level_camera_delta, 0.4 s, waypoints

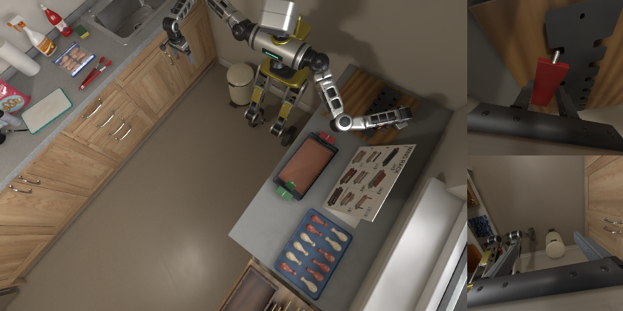R -377 998 944, 0 100 0, -81 0 58, 110. L 763 1199 579, 25 93 26, -45 -13 88, 44. Base. Camera 1281, -9 94 32, 100 9 0

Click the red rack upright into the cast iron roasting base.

R500500500500500500500 L446477516521567519490 B500500500
